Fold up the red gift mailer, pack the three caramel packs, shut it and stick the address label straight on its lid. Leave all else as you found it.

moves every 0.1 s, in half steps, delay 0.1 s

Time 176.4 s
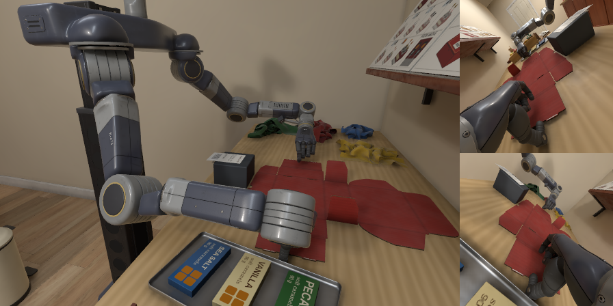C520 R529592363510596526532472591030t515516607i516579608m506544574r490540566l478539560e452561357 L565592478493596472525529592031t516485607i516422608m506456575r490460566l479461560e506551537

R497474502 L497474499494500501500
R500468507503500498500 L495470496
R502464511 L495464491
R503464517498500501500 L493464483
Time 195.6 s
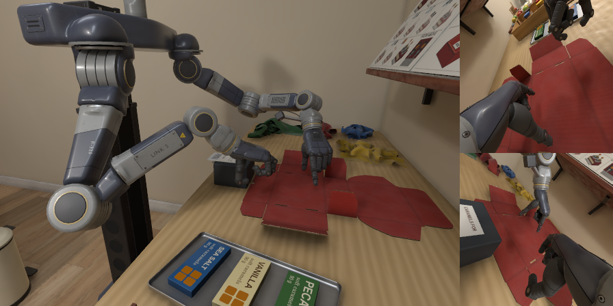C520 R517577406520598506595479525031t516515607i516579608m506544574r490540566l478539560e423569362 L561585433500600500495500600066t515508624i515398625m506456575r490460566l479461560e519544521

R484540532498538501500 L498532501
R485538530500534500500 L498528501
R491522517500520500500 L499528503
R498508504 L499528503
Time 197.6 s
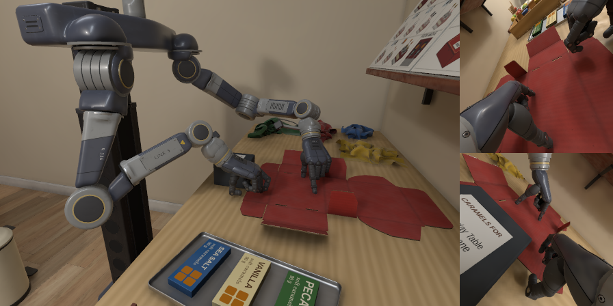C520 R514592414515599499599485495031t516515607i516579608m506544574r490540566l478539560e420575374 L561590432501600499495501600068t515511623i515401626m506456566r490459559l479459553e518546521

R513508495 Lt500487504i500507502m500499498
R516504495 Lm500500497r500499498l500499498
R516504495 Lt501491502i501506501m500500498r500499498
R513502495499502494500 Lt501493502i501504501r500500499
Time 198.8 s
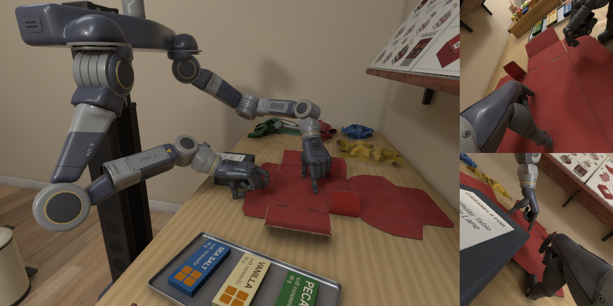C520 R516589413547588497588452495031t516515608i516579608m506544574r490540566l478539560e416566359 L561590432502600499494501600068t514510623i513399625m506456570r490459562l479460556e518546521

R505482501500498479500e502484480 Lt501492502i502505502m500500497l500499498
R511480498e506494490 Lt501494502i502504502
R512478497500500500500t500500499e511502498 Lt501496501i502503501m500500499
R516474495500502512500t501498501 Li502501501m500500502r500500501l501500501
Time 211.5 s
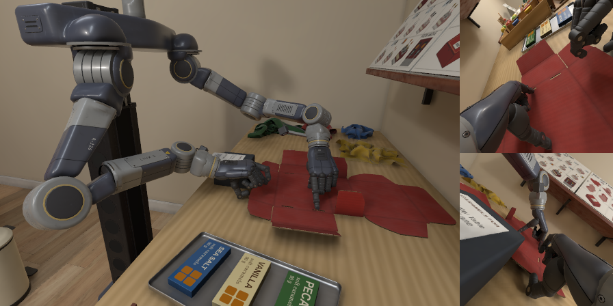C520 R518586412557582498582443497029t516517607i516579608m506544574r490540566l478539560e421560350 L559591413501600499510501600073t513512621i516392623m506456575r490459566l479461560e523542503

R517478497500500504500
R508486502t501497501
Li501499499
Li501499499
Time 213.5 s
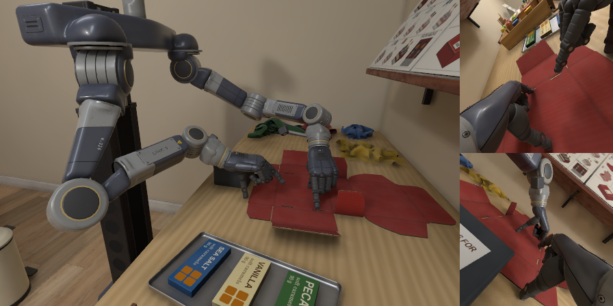C520 R522584411542591498591458494069t516490624i515604624m506544574r490540566l478539560e429562352 L559591413501600499510501599073t512512621i515392623m506456575r490459566l479461560e523542503

R507504500502502515500 Li501498499
R504504500500502516500
R504502500500502516500 Lt506496501
R507502500501502513500
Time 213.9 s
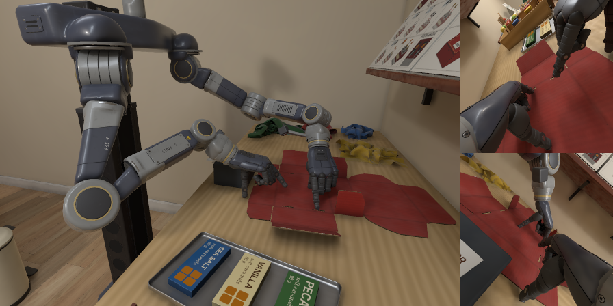C520 R523585411530595498595470493072t515488623i515606624m506544574r490540566l478539560e434564354 L559591413501600499510500600073t512512622i515392623m506456575r490459566l479461560e523542503

R507504500501502513500 Lt507496501
R507504500500502516500 Lt504496501
R507504500500502516500 Lt506496502
R504504500501502513500
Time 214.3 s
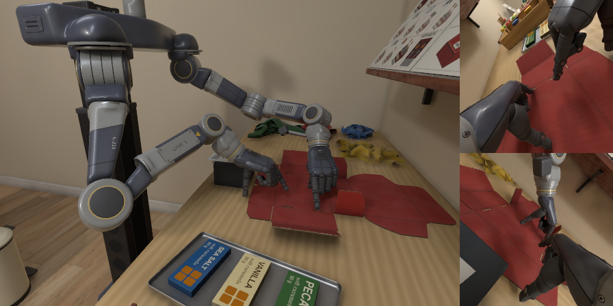C520 R524586411519598498598481491071t515488623i515606624m506544574r490540566l478539560e440565357 L559591413501600499510501599073t513512621i515392623m506456575r490459566l479461560e523542503

Lt504496502
R503500501501500502500 Lt506496501
Lt501496501
Lt502496501
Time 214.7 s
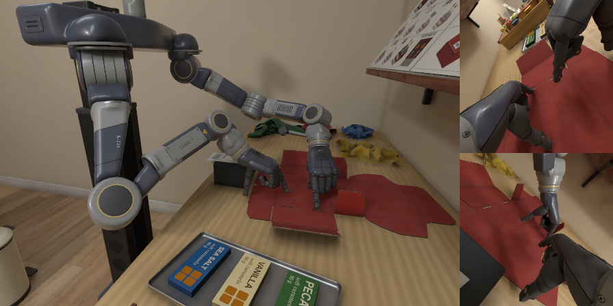C520 R524586410513599499599487490071t515488623i515606624m506544574r490540566l478539560e443565357 L559591413501600500510500599073t513512622i515392623m506456575r490459566l479461560e523542503

Lt506496501
Li502499499
hold
Lt507496502
Lt502496502
hold
Lt506496501
Lt506496501
hold
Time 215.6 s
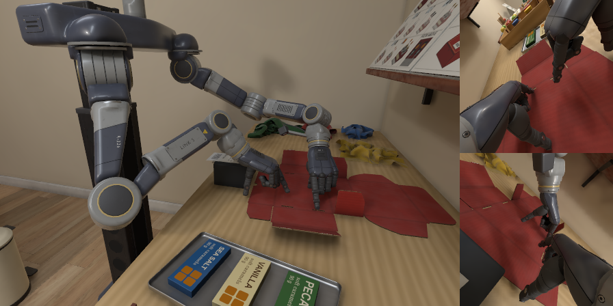C520 R524586411513599499599487490071t515488623i515606624m506544574r490540566l478539560e443565357 L559591413501600499510500600073t512512621i515392623m506456575r490459566l479461560e523542504

Lt504496501
Lt506496502
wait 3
Lt505496501
Lt504496501
Lt506496501
Lt504496501
Lt506496502i501499499
hold
Lt504496502
Lt506496501
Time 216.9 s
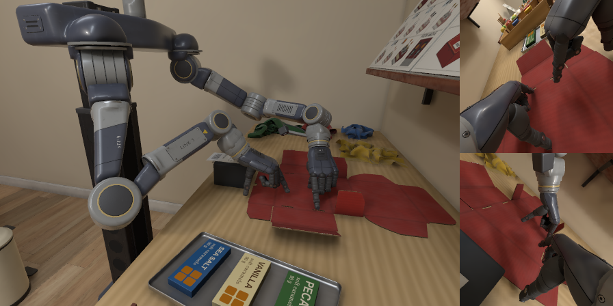C520 R524586411513599499599487490071t515488623i515606624m506544574r490540566l478539560e443565357 L559591413501600499510500600073t513512622i515392623m506456575r490459566l479461560e523542504

Lt504496501
hold
Lt506496501
Lt506496502
Lt504496502
Lt506496502
Lt501495501
Lt506496501
Lt505496501
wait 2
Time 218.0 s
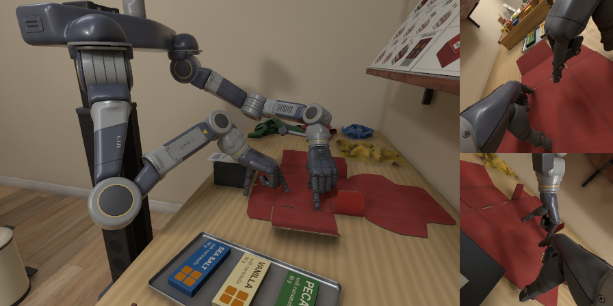C520 R524586411513599499599487490071t515488623i515606624m506544574r490540566l478539560e443565357 L559591413501600499510501600073t513512621i515392623m506456575r490459566l479461560e523542504

R500510500499500503500 Lt504496502
R502518499499500505500 Lt506496502
R502520499
R503516501
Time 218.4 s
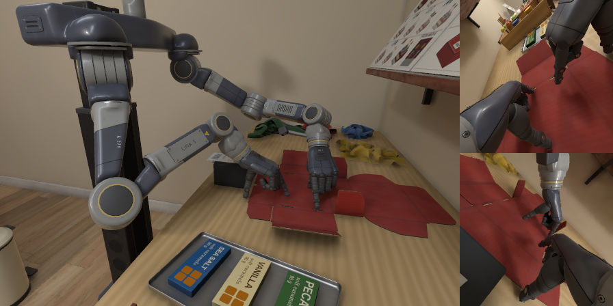C520 R524589410510599499599490490071t515488623i515606624m506544574r490540566l478539560e443565357 L559591413501600499510501600073t513512621i515392623m506456575r490459566l479461560e523542504

R504512500 Lt505496501
R504512500 Lt504496501
R506512499 Lt506496501
R508510498 Lt504496501
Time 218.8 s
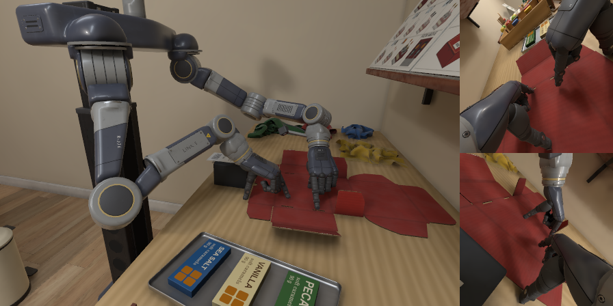C520 R525590410509600499599490490074t515485622i515606624m506544574r490540566l478539560e443565358 L559591413501600499510500599073t512512621i515392623m506456575r490459566l479461560e523542503

R510508497t500504501
R510508497t500506502 Lt506497502
Rt500508503
Rt500510503
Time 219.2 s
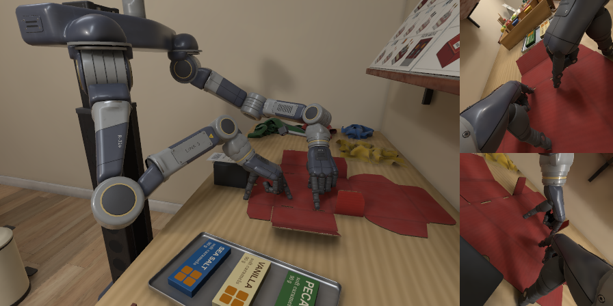C520 R526590410509600499599491490078t515481621i515606624m506544574r490540566l478539560e444565358 L559591413501600499510501600073t512512621i515392623m506456575r490459566l479461560e523542503

Rt500512504
Rt499513504 Lt506496501
Rt499513505
Rt499514505 Lt504496501i502499499
Lt506496501
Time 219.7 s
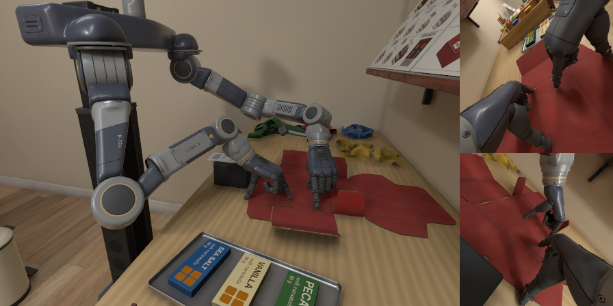C520 R526590410509600499599491490076t515484621i515606624m506544574r490540566l478539560e444565358 L559591413501600500510500599073t513512622i515392623m506456575r490459566l479461560e523542503

Rt500514504
Rt500515504
hold
R503500498498500489500t500516504
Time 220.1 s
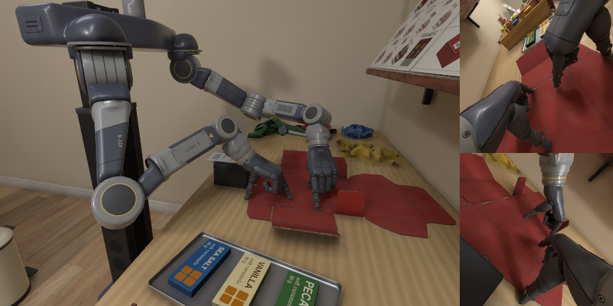C520 R526590410509600499599491490075t515485622i515606624m506544574r490540566l478539560e444565358 L559591413501600499510501599073t513512621i515392623m506456575r490459566l479461560e523542503

R502492499497500479500 Lt505496501
R497486499496500470500t500516504
R495480499496500465500 Lt506496502
R495478499496500465500t500515504 Lt504496502
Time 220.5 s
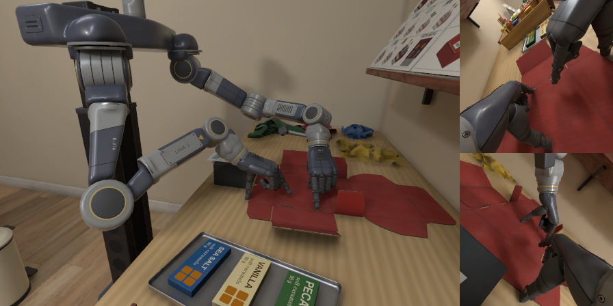C520 R525587410523597497597477491071t515488623i515606624m506544574r490540566l478539560e438566358 L559591413501600499510501600073t512512621i515392623m506456575r490459566l479461560e523542503

R496478500496500465500
R493478504497500467500t500502501 Lt506496501i501499499
R492478502497500471500t500491498
R491480501497500474500t500488497 Li501499499
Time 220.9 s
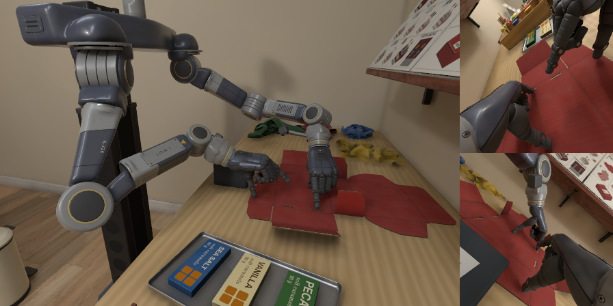C520 R525582410546588495588453491059t515500626i515606624m506544574r490540566l478539560e428566356 L559591413501600499510501600073t513512621i515392623m506456575r490459566l479461560e523542503

R494480501498500476500t500489497 Lt504496502
R497480502498500480500
R500484500498500485500 Lt506496502
R500490500 Lt501495501i501499499
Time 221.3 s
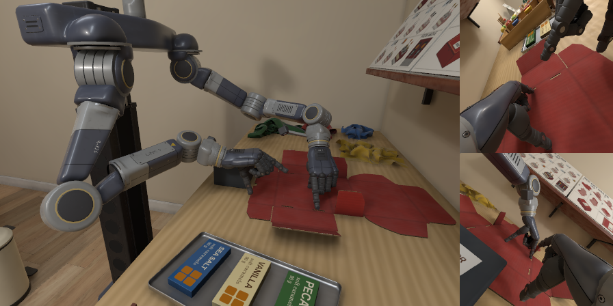C520 R524577410561579494579439492071t515488623i515606624m506544574r490540566l478539560e423564354 L559591413501600499510501600073t512512621i515392623m506456575r490459566l479461560e523542503

Lt506496501i501499499
R501500502 Lt505496501
Lt505496502
Lt502496502
hold
Lt507496501i502499499
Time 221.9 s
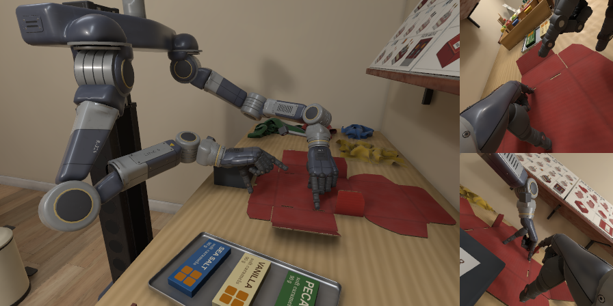C520 R524576410562578493578438493072t515488623i515606624m506544574r490540566l478539560e423564354 L559591413501600499510501600073t512512621i515392623m506456575r490459566l479461560e523542503

Lt504496501i502499499
Lt507496501i502499499
Lt504496502
Lt506496502
hold
Lt505496501i501499499
Lt505496501i501499499
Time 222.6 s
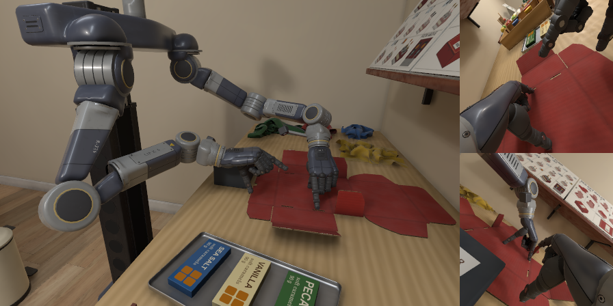C520 R524576410562578493578438492072t515488623i515606624m506544574r490540566l478539560e423564354 L559591413501600499510500600073t513512621i515392623m506456575r490459566l479461560e523542503

Lt501495501i501499499
Lt505496502
Lt506496502
hold
Li501499499
Lt504496501
Li501499499
Lt506496501
Lt505496502
Lt506496502
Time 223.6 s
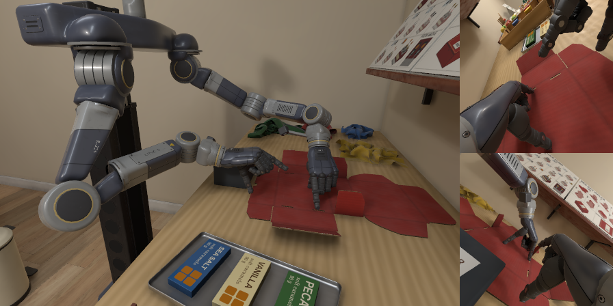C520 R524576410562578493578438492072t515488623i515606624m506544574r490540566l478539560e423564354 L559591413501600499510501599073t513512621i515392623m506456575r490459566l479461560e523542503

Lt505496502
Lt506496501
Lt505496501
Lt506496501
Lt504496501i502499499
Lt504496502
Li502499499
Lt506496502
hold
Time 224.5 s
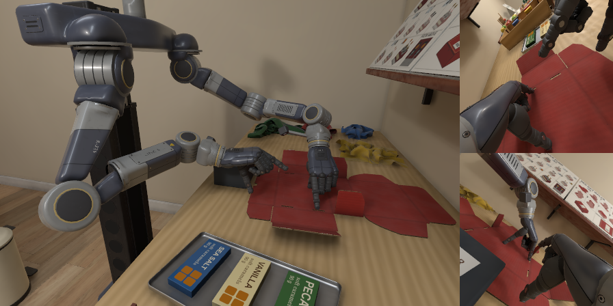C520 R524576410562578493578438492072t515488623i515606624m506544574r490540566l478539560e423564354 L559591413501600499510501600073t513512622i515392623m506456575r490459566l479461560e523542503

Li501499499
Lt504496501i501499499
Lt506496501i501499499
Lt505496501i501499499
Lt501495501
Li501499499
Li501499499
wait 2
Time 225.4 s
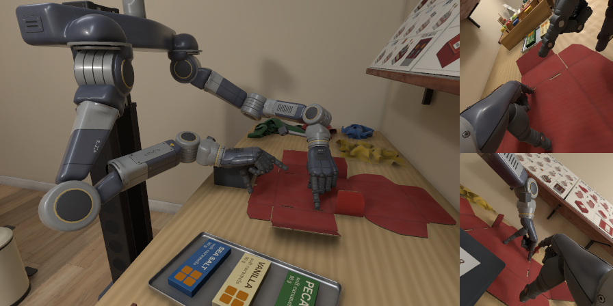C520 R524576410562578493578438493072t515488623i515606624m506544574r490540566l478539560e423564354 L559591413501600499510501600073t512512621i515392623m506456575r490459566l479461560e523542504

hold
Li502500499
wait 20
Li502500500
hold
hold
hold
R501508502502500515500
R501516502504500530500
R501518502503500537500
R502520503503500537500
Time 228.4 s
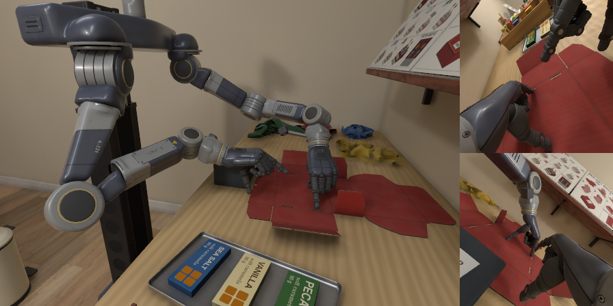C520 R524578410553585495584447492072t515488623i515606624m506544574r490540566l478539560e425565355 L559591413501600499510501600073t512512621i515392623m506456575r490459566l479461560e523542504

R504524502503500537500
R505528501503500537500
R510532501503500537500e550506515
R510534501503500533500e551498505
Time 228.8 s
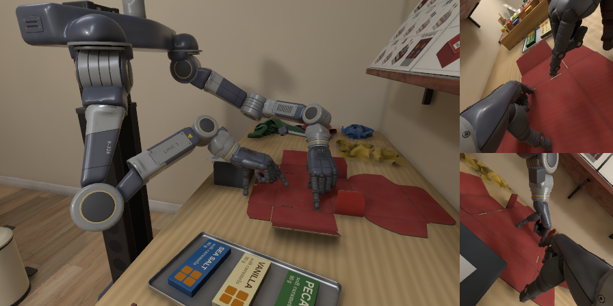C520 R524584410526597497596474491072t515488623i515606624m506544574r490540566l478539560e433569361 L559591413501600499510501600073t512512621i515392623m506456575r490459566l479461560e523542504

R507526500502500520500e527498503
R504518500
R502512499 Li502500500
R503510498500500500500
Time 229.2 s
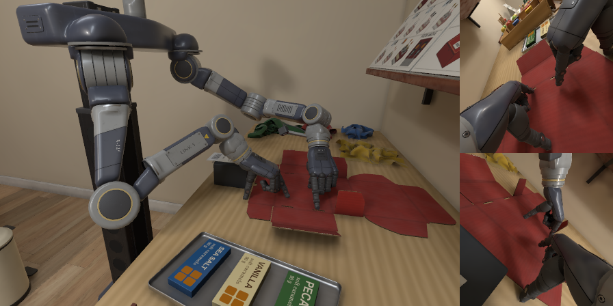C520 R525590410510599499599490490072t515487623i515606624m506544574r490540566l478539560e440568362 L559591413501600499510501600073t512512621i515392623m506456575r490459566l479461560e523542504

R508512498
R511510498
R511508498t500503501
R510508497t500505502
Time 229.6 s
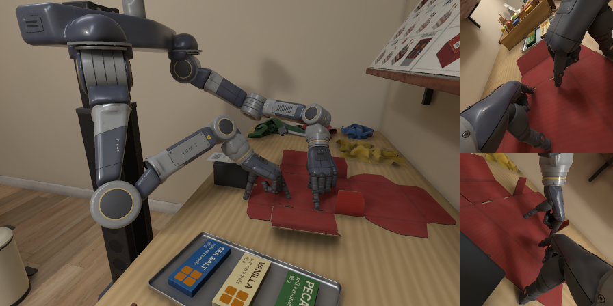C520 R526590410509600499599491490076t515484622i515606624m506544574r490540566l478539560e441568362 L559591413501600499509501600073t511512621i515392623m506456575r490459566l479461560e523542504

R508506498t500507503
Rt500510503
Rt500511504
Rt500512504
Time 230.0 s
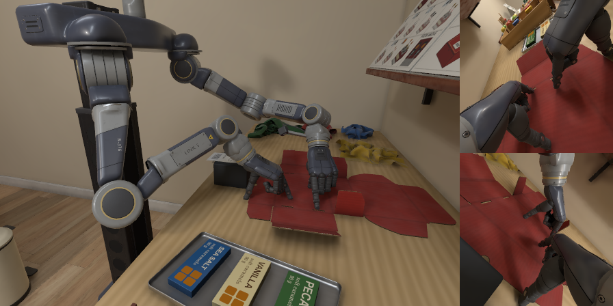C520 R526590410508600499599492491078t515482621i515606624m506544574r490540566l478539560e442568362 L559591413501600499509501600073t511512621i515392623m506456575r490459566l479461560e523542504

Rt500513504
Rt500514504
R503500498498500489500t500514504
R502496499498500485500t500514504 Lt507496502
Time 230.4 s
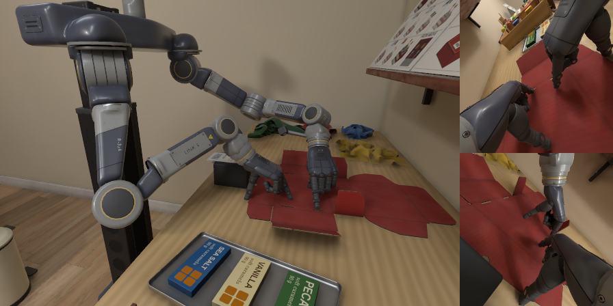C520 R526590410508600499599492491076t515484622i515606624m506544574r490540566l478539560e442568362 L559591413501600499509501600073t511512621i515392623m506456575r490459566l479461560e523542504

R501492497498500480500t500514504
R502490499497500479500t500514504
R502494499t500514504
hold
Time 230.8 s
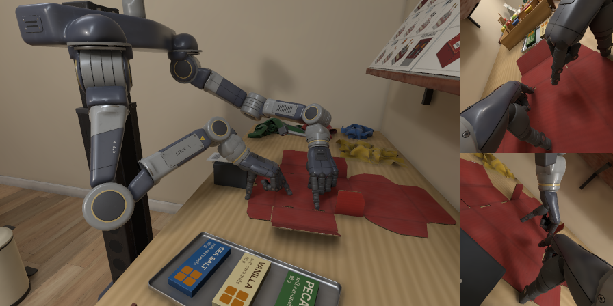C520 R526588410519598498598481491074t515486622i515606624m506544574r490540566l478539560e436569362 L559591413501600499510501600073t512512621i515392623m506456575r490459566l479461560e523542504

R506500499t500514504
R506500499
Lt505496502
Lt502496502
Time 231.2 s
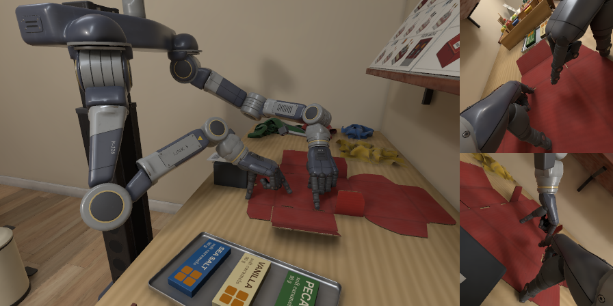C520 R526588410520598498597480491072t516488623i515606624m506544574r490540566l478539560e436569362 L559591413501600499510501600073t513512621i515392623m506456575r490459566l479461560e523542503

Rt499511503 Lt506496502
Rt499507502 Lt505496501
Rt500505501 Lt507496501
Rt500504501 Lt504496501
